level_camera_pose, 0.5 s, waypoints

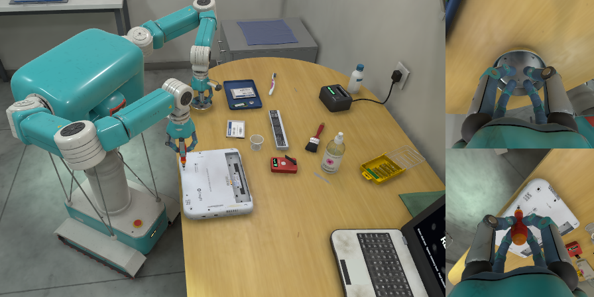R -103 796 817, 2 100 0, 99 -2 10, 17, tips 0 -16 121, 14 0 122, 0 14 122, -16 0 122. L -64 899 1207, 0 100 0, 16 0 -99, 22, tips 0 17 123, 17 0 123, 0 -18 124, -17 0 123. Base. Camera 1674, 2 69 72, 100 -3 0
R474699454502600500599498510017t500500500i500500500m500500500r500500500 L484725552500600500516500401022t500500500i500500500m500500500r500500500 B500500500

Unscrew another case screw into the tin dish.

R474699454500600498549498413002t500530477i461507464m505460462r539508465 L484725552500600500516500401021
